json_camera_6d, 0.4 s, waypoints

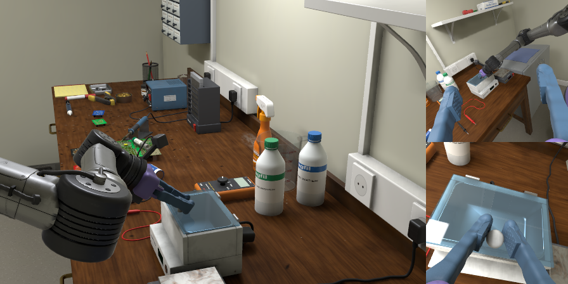R -60 124 1062, 74 49 46, 33 33 -89, 15. L -617 -194 1057, 87 27 -41, -48 29 -83, 100. Camera 1418, 0 -94 -34
{"right": {"position": [-0.060, 0.124, 1.062], "rotation": [0.585, -0.807, -0.082, 0.328, 0.328, -0.886], "gripper": 0.015}, "left": {"position": [-0.617, -0.194, 1.057], "rotation": [0.102, -0.919, -0.381, -0.481, 0.290, -0.827], "gripper": 0.100}}

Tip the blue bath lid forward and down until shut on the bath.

{"right": {"position": [-0.060, 0.126, 1.062], "rotation": [0.585, -0.807, -0.082, 0.328, 0.328, -0.886], "gripper": 0.013}, "left": {"position": [-0.617, -0.194, 1.056], "rotation": [0.102, -0.919, -0.382, -0.481, 0.290, -0.827], "gripper": 0.100}}
